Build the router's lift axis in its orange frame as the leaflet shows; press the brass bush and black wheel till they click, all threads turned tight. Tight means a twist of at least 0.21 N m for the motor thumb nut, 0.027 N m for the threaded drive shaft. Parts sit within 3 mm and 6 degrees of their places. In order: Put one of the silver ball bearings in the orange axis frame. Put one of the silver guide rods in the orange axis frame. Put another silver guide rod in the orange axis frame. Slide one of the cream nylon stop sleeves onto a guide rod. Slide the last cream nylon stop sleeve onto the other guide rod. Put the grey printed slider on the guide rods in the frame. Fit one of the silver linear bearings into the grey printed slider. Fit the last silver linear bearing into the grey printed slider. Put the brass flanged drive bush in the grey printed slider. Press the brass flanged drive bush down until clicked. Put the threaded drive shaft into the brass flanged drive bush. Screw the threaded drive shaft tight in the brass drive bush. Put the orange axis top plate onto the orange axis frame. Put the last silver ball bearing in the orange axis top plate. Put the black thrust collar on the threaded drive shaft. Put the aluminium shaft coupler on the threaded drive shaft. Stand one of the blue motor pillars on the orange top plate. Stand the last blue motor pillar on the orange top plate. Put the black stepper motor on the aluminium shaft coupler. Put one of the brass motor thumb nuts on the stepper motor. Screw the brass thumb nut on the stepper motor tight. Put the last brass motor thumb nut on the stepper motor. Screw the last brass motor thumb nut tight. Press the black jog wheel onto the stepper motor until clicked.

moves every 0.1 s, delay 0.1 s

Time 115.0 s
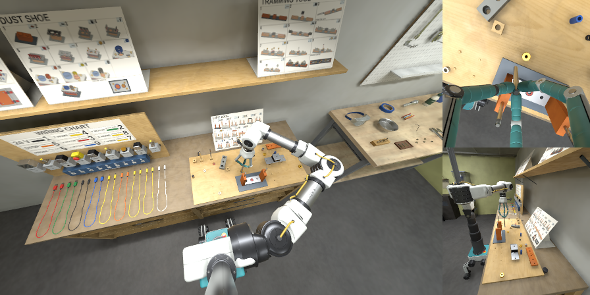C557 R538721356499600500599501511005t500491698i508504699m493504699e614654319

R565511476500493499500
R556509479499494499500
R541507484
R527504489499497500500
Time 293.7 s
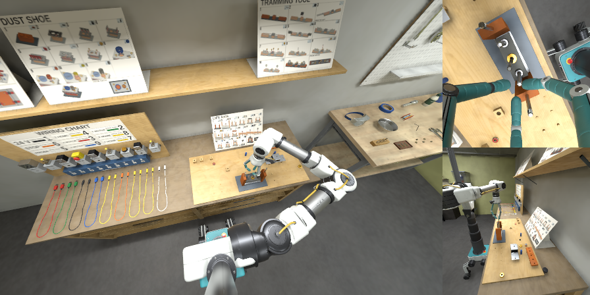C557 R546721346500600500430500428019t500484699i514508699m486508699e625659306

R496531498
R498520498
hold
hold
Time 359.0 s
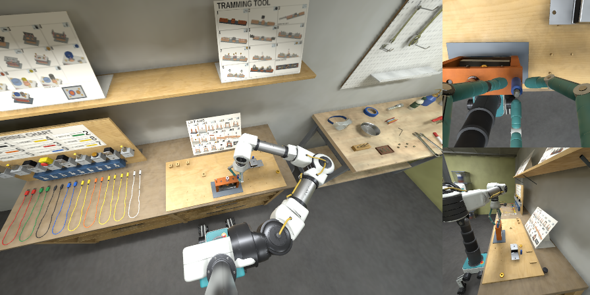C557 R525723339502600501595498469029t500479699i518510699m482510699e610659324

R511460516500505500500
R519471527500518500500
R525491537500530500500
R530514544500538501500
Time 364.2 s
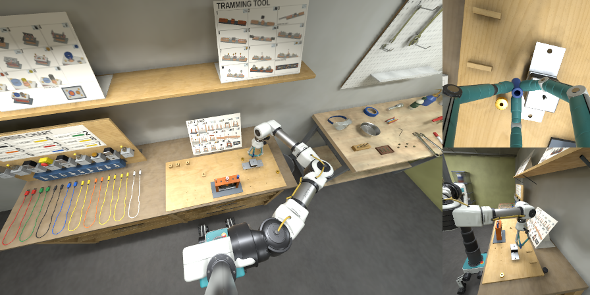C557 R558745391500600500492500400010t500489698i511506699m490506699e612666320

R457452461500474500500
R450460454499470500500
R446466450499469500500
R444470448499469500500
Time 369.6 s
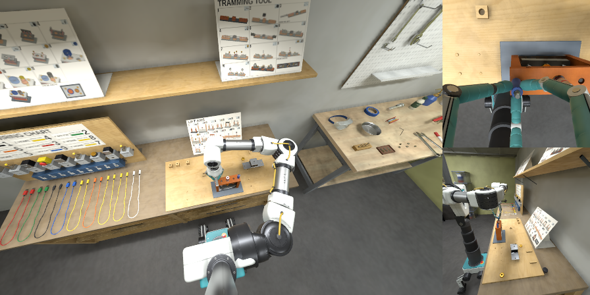C557 R491721331503600500595497469013t500487699i512506699m489506699e575657345

Rt500498500i502501500m499501500
Rt500494500i505503500m495503500
Rt500488500i510506500m490506500
Rt500484500i513508500m486508500
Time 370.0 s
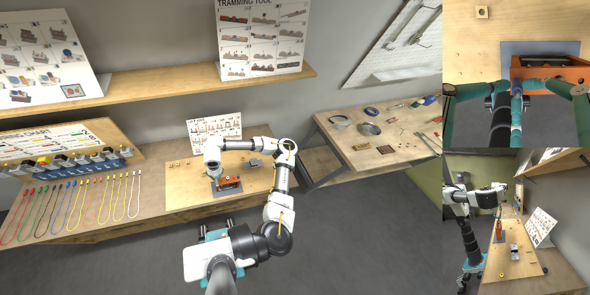C557 R491721331503600500595497469023t500482699i516509699m485509699e575657345

Rt500483501i515509501m484509501
Rt500486500i512507500m487507500
Rt500492500
Rm497502500
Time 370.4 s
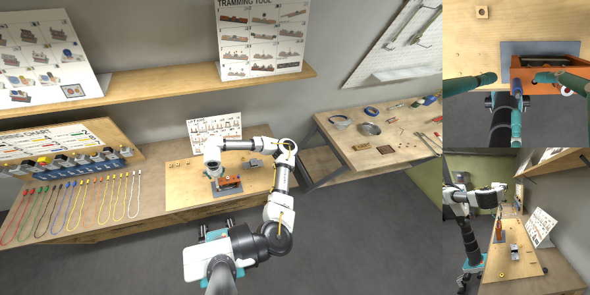C557 R490721331503600500595497469064t500461699i533519700m467519699e575657345

hold
R499498498
R500489499
R504477501500501500500
R516467509500506500500
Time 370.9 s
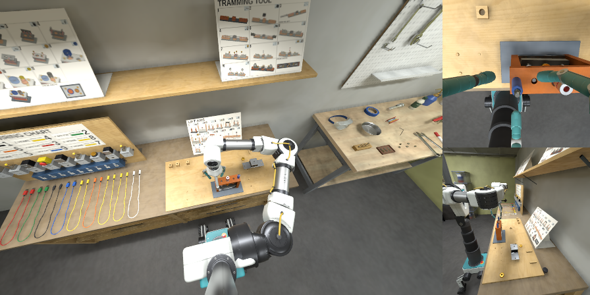C557 R491720331503600500595497469067t500460699i534520699m465520699e575657345

R530464517500512500500
R547476526500520500500
R558491533501525501500
R566505537501528501500
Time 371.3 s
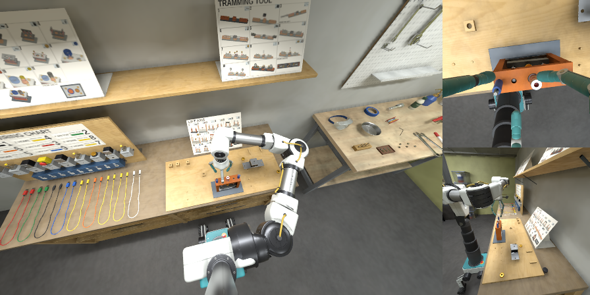C557 R502710338502600499589497454067t500460699i534520699m465520699e585652341

R568511538501529500500
R568513538500529500500e556507458
R567513538500529500500
R567513538501529500500
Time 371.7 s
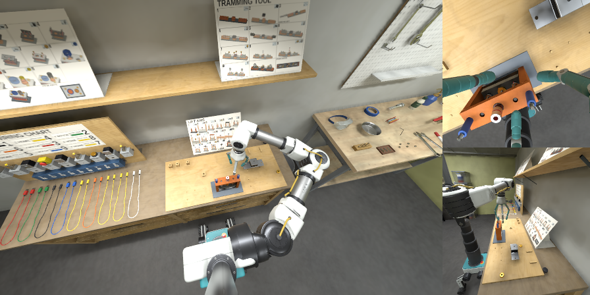C557 R524714351501600499569498427067t500460699i534520699m465520699e604655328

R566514538501529500500
R565520537501530499500
R561527535501530499500
R552536529502525499500
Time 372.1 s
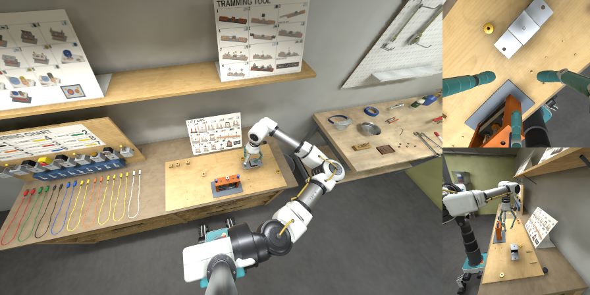C557 R546720365500600499540499408067t500460699i534520699m465520699e617658316

R540543522502517499500
R527547514501509500500
R516546509
R508538505501501500500
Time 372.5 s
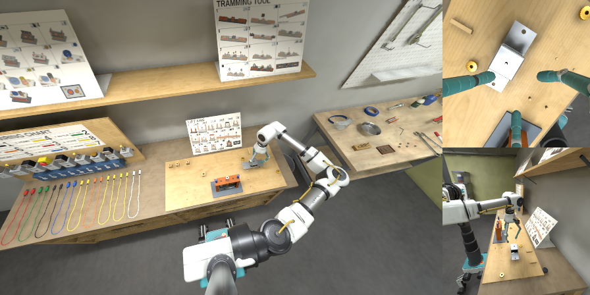C557 R559735372500600499522499402067t500460699i534520699m465520699e621661310

R503528501
R501516499
hold
R499501499
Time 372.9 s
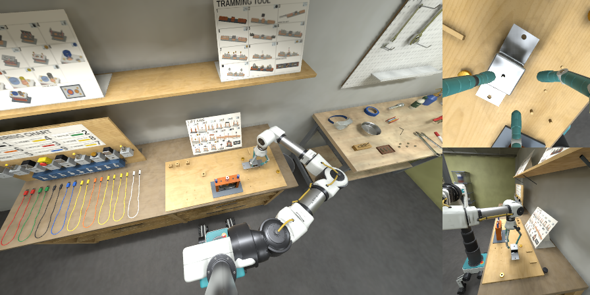C557 R560744373500600500521500402067t500460699i534520699m465520699e622664309

hold
hold
Rt500490500i495497500m505497500
hold
Rt500490500i495497500m505497500
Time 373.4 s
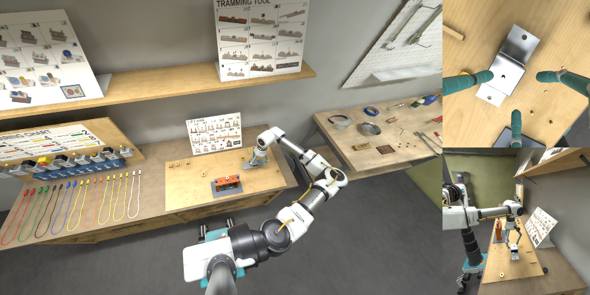C557 R560744374500600500521500402067t500454699i532518699m468519699e622664309

Rt500490500i495497500m505497500
Rt500490500i495497500m505497500
Rt500490500i495497500m505497500
Rt500493500
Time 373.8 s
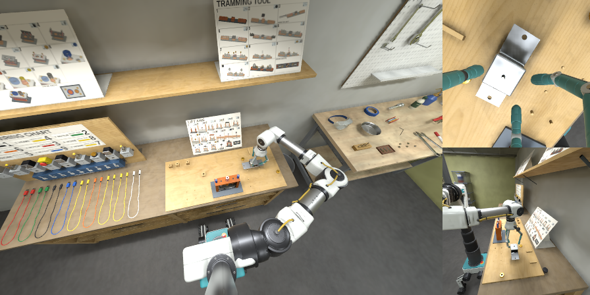C557 R560744374500600500521500402066t500441699i526515699m474515699e622664309

Rt500494500m502499500
hold
hold
hold
R499508498500501500500
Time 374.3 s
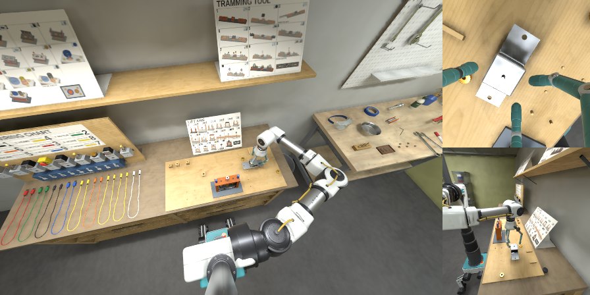C557 R560744374500600500521500402068t500433699i523513699m477514699e622664309

R499517497e501501499
R499526497
R498527498
R498525499501500501500
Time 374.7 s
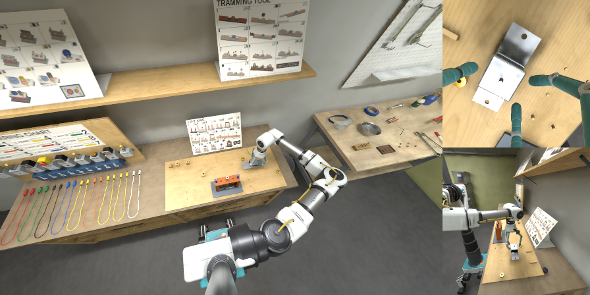C557 R560750373500600500521500402068t500433699i523513699m477514699e622664310

R499519498
R499512498
hold
hold
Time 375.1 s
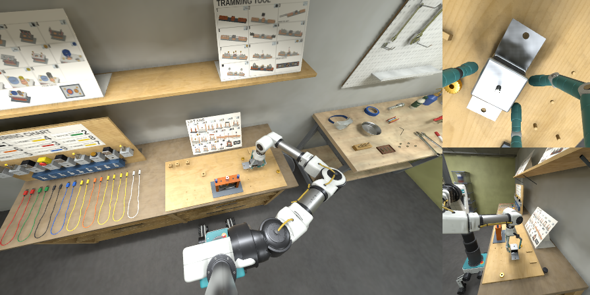C557 R560756373499600500521501402068t500433699i523513699m477514699e621666310

R499499499
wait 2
Rt500526500i488493501m512493501
hold
Rt500523500i487493500m513492500
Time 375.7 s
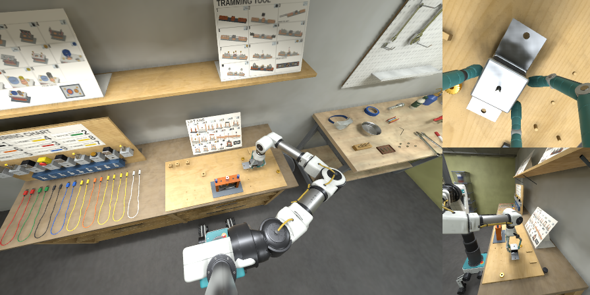C557 R560757373499600501521501402050t500446700i517510700m483510700e621666310

Rt500525498i486490498m514489498
Rt500527497i486487497m514486497
Rt500525496i490486497m511486496
Ri495486497m506486496
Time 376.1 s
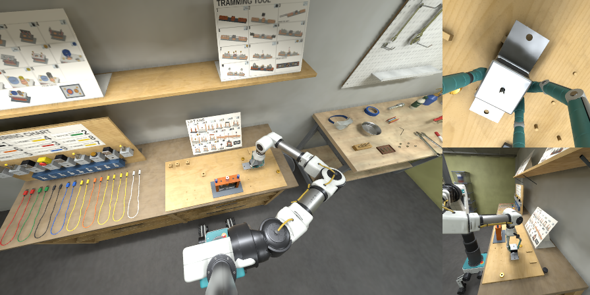C557 R560757373499600500521501402040t500450700i510511702m490511703e621666310

Ri497486498m504486497
Rt500525497i498487498m503487498
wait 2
R499487498
R499473498
R499452499
R498436499
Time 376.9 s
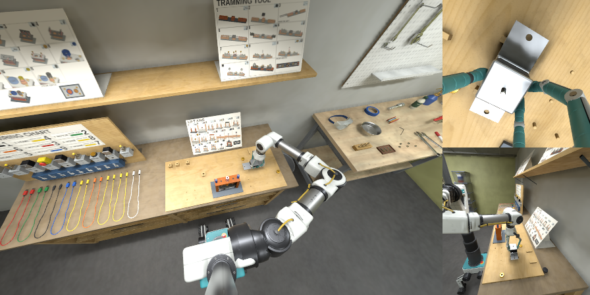C557 R560754372499600500521500402041t500451700i511512703m489512703e621666309

R495426496
R491425491
R484428484
R476433475e498482504
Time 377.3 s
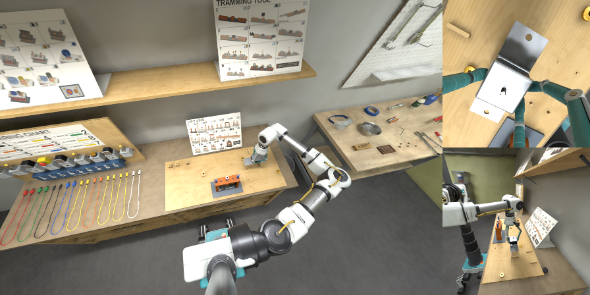C557 R559733372499600500521501402041t500451700i511512703m489512703e622661308

R465441464500500499500
R455450453
R447461446
R444469441
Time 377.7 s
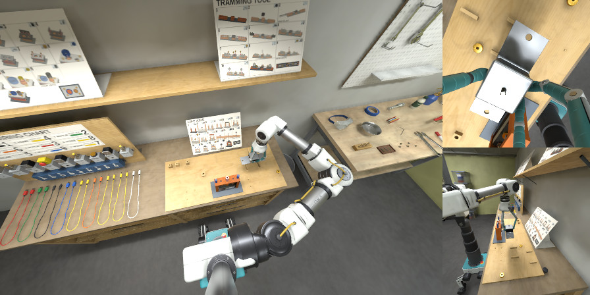C557 R549713362499600501520501402041t500451700i511512703m489512703e620655311

R442474440
R442476439
R441477439e466484532
R443479441499500500500e461483534
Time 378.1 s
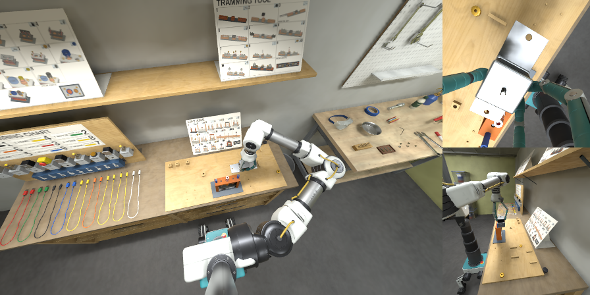C557 R530704342500600501520501402041t500451700i511512703m489512703e613652320

R449489447e461486531
R459501456e465494525
R473511471e479502515
R486515483e493505505
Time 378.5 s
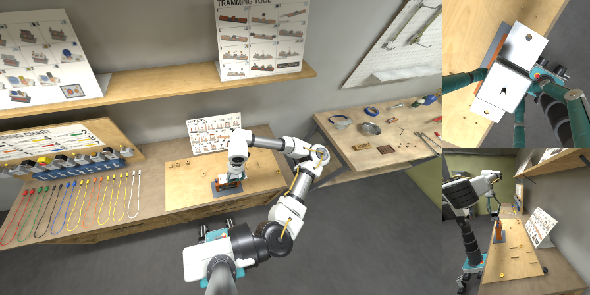C557 R514701325501600500521500402041t500451700i511512703m489512703e599647332

R495512493
hold
hold
hold
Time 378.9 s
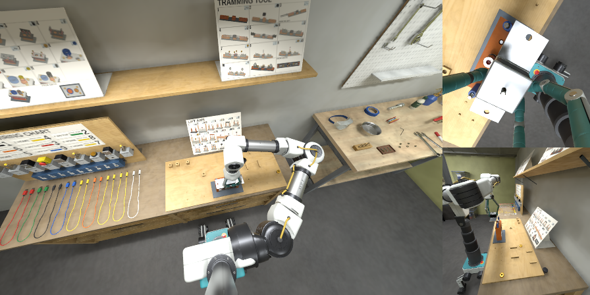C557 R511706321500600499520499402041t500451700i511512703m489512703e596648334

hold
R497498507500501499500
R495498516
R494499522
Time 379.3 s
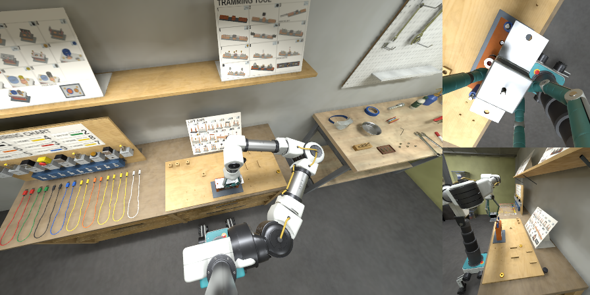C557 R510706322501600499520499402041t500451700i511512703m489512703e596648334

R494499521500501500500
R495499515
R496498509
R497500504
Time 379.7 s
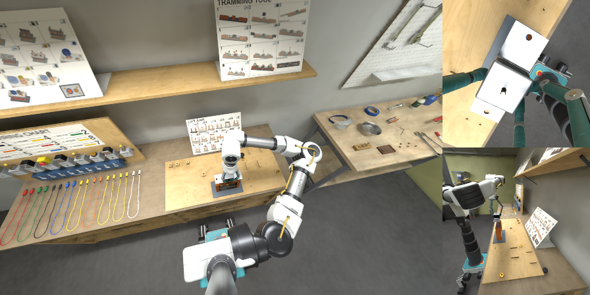C557 R509707329501600498519498402041t500451700i511512703m489512703e595649334

R498502501
R499504499
R499505499
R499503498
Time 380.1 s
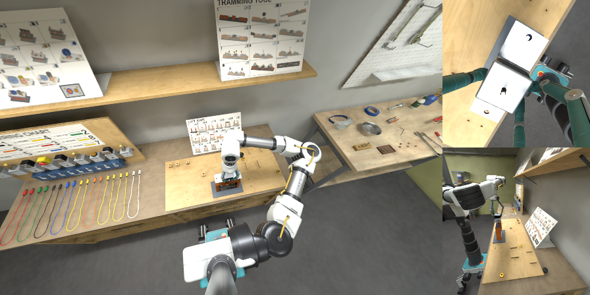C557 R509708330501600498519498402041t500451700i511512703m489512703e595650335

hold
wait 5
R500497498
hold
hold
